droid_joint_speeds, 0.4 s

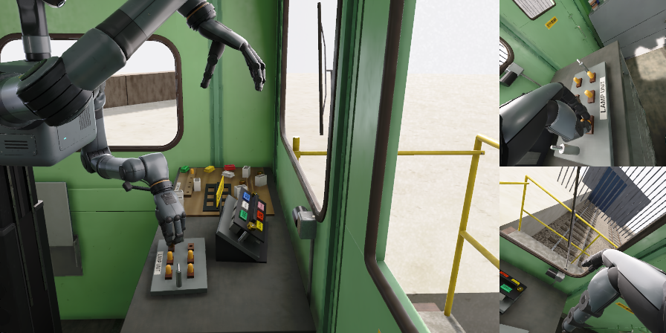R joints 80 65 -35 95 -108 100 -139, 561 -152 519, 0 0 -100, 100 0 0, 96, tips 17 -13 122, 29 106 123, 6 107 125, -18 107 121. L joints -10 21 -48 125 6 -65 0, 365 -2 50, 3 0 -100, -64 76 -2, 3, tips 17 -36 123, 24 -54 125, 6 -57 124, -14 -43 56. Torso joints 776. Base. Camera 655 -1095 639, -5 95 -31, 100 6 1

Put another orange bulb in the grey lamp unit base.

[0.00, 0.00, 0.00, 0.00, 0.00, 0.00, 0.00, 0.00, 0.000, 0.000, 0.000, 0.000, 0.000, 0.000, 0.000, 0.000, 0.000, 0.000, 0.000, 0.000, -0.02, 0.01, -0.01, 0.02, -0.01, 0.00, 0.00, 1.00, 0.000, 0.000, 0.000, 0.000, 0.000, 0.000, 0.000, 0.000, 0.000, 0.000, 0.000, 0.000, 0.000, 0.000, 0.000, 0.000]
